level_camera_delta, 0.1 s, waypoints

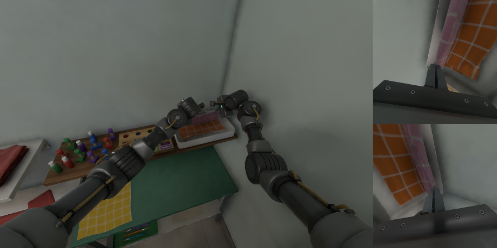R 182 492 675, -20 75 63, -22 -66 72, 2. L -27 492 609, -20 75 64, 22 67 -71, 3. Base. Head 0 41. Camera 1643, 0 66 75, 100 0 0

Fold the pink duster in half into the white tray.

R505515485501500500502 L505515485495500499501 B500500500 E501498
